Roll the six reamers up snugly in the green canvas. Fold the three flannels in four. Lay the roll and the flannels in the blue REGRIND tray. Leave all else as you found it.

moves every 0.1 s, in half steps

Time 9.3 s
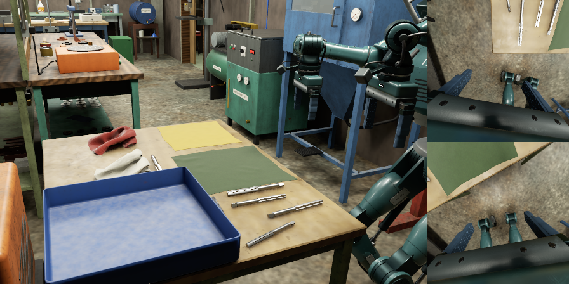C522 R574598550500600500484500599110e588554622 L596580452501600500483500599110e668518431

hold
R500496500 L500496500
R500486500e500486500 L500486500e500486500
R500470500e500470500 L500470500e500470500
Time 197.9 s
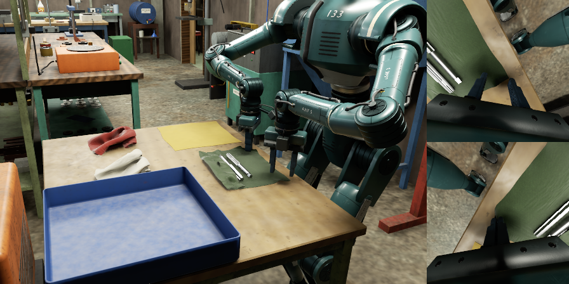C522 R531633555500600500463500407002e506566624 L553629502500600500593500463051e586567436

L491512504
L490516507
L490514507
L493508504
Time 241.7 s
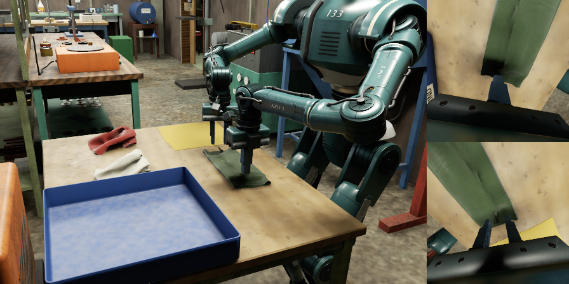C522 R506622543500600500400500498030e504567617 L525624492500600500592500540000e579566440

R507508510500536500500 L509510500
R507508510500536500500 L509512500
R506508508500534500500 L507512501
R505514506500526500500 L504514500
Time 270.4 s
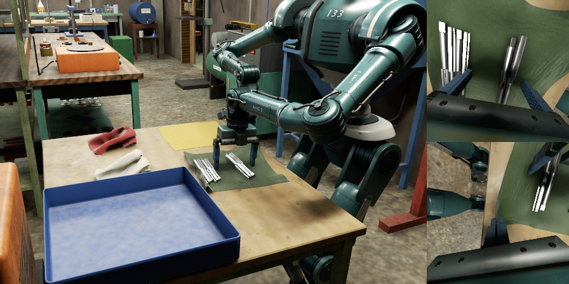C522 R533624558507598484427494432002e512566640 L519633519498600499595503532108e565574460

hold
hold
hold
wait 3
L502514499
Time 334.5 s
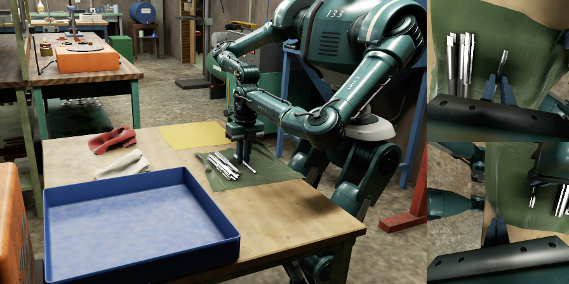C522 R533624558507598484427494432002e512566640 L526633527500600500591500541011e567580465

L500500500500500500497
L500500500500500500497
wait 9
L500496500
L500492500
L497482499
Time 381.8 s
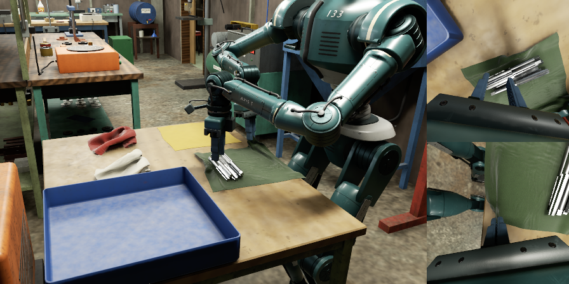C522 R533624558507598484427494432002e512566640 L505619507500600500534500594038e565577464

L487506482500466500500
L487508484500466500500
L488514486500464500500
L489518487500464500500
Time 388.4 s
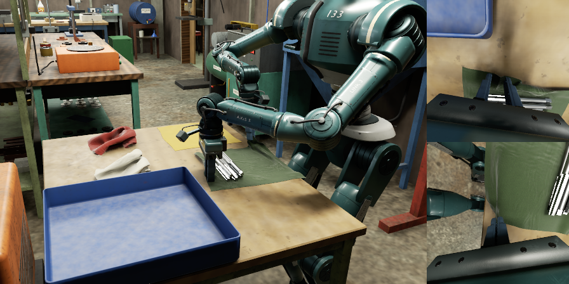C522 R533624558507598484427494432002e512566640 L500633500500600500479500598028e566582468

L502508499501498497497
hold
L502506499500500500497
hold
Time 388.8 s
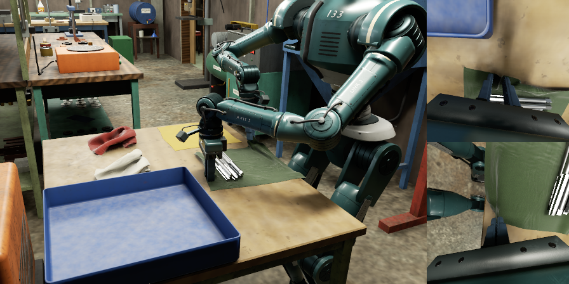C522 R533624558507598484427494432002e512566640 L500633500500600500479500598022e566582468

L500506500500500500497
L501508502
L501508502499500498497
hold
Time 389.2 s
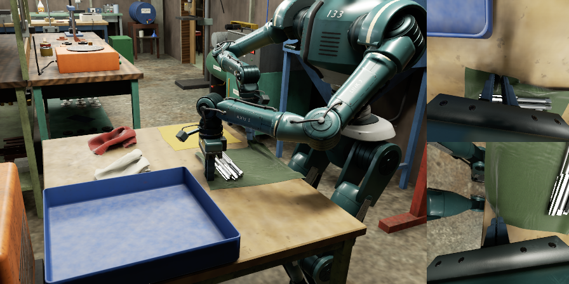C522 R533624558507598484427494432002e512566640 L499633500500600500479500598017e566582468

L502506499502500499497
hold
L502508499500500500497
hold
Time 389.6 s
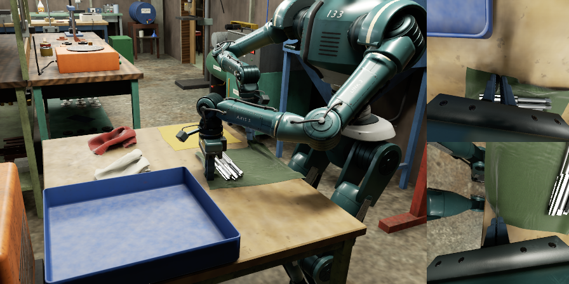C522 R533624558507598484427494432002e512566640 L500633500500600500479500598011e566582468

L502508499499500498497
hold
L502506499500500500497
hold
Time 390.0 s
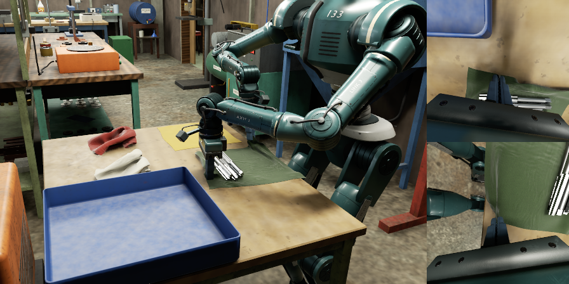C522 R533624558507598484427494432002e512566640 L500633501500600500479500598002e566582468

hold
L501508497
hold
hold
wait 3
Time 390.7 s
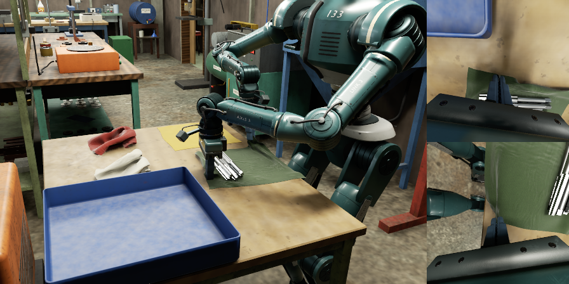C522 R533624558507598484427494432002e512566640 L499633501500600500479500598002e566582468

hold
L501506497
hold
hold
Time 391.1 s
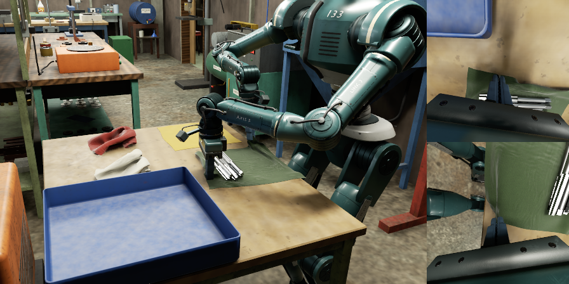C522 R533624558507598484427494432002e512566640 L499633501500600500479500598002e566582468

L502508499
hold
hold
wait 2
L501506497
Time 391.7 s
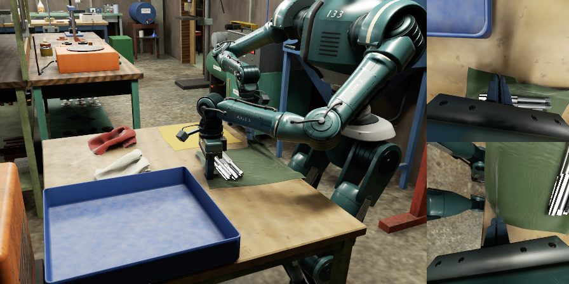C522 R533624558507598484427494432002e512566640 L500633501500600500479500598002e566582468

hold
hold
L501508497
hold
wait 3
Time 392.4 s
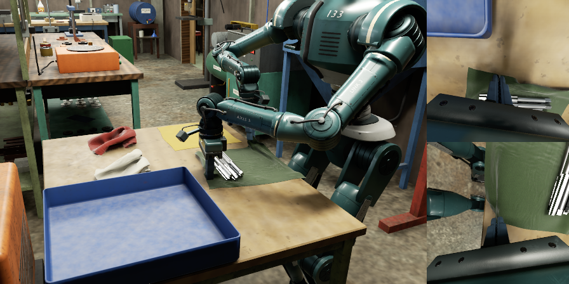C522 R533624558507598484427494432002e512566640 L499633501500600500479500598002e566582468

hold
hold
hold
hold
hold
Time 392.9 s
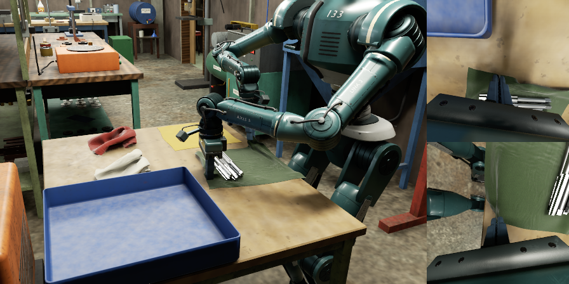C522 R533624558507598484427494432002e512566640 L499633501500600500479500598002e566582468

hold
hold
hold
hold
hold
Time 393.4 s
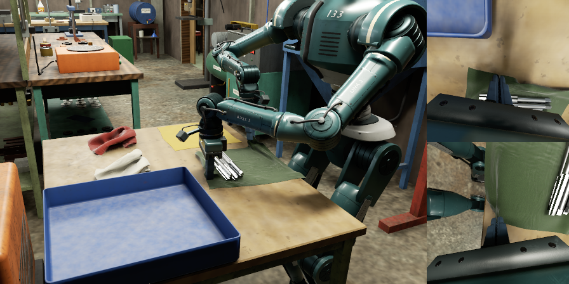C522 R533624558507598484427494432002e512566640 L499633501500600500479500598002e566582468

hold
hold
hold
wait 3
L502504499
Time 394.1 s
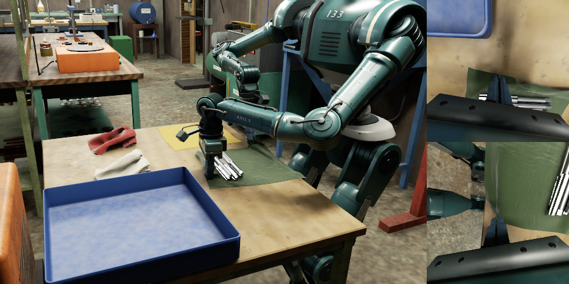C522 R533624558507598484427494432002e512566640 L499633501500600500479500598002e566582468

hold
L501502497497498504500
L501496497497498508500
L502490499496498511500
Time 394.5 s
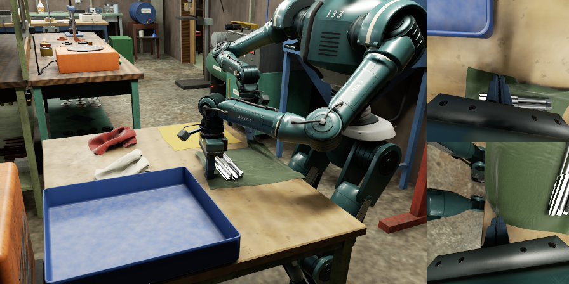C522 R533624558507598484427494432002e512566640 L500633500497600499478501598002e567583467

L500486500495498512500
L500486500495498512500
L500486500495498512500
L503488501495498512500
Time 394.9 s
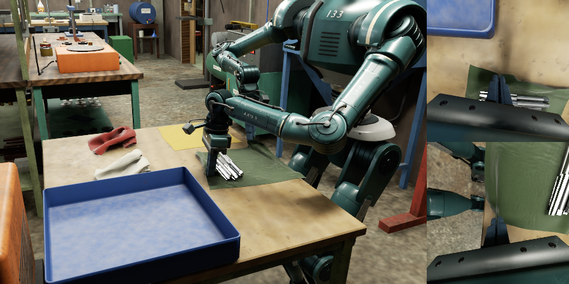C522 R533624558507598484427494432002e512566640 L500631500490599495477502597002e570584465

L504490500496496513500
L504490500496496513500
L505488502494496514500
L505488502494496514500
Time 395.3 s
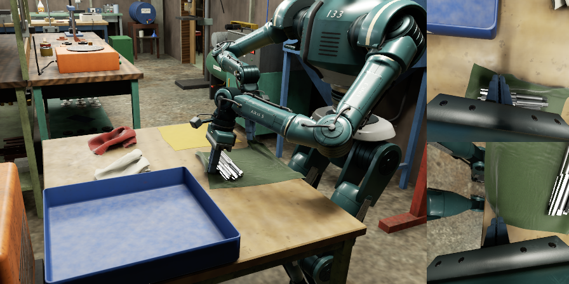C522 R533624558507598484427494432002e512566640 L501628501479597491474504597002e572585463

L505488502495496516500
L505490502495496516500
L508490503496496515500
L508492503496496515500
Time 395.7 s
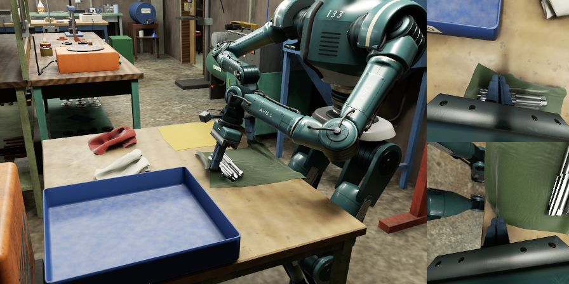C522 R533624558507598484427494432002e512566640 L502626501470594487471504596002e576586462

L509492504495496516500
L509494504495496516500
L509494504495496516500
L509494504496496513500
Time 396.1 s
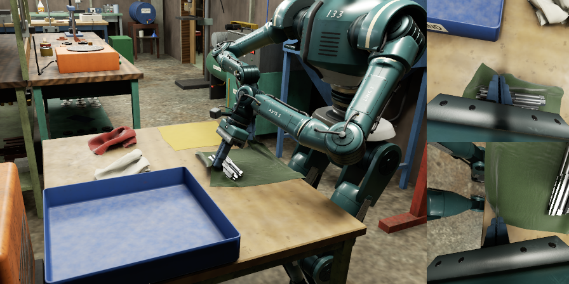C522 R533624558507598484427494432002e512566640 L504624502458589482468504595002e579588461

L508494503496498513500
L505496502498498510500
L504498503498498505500
hold
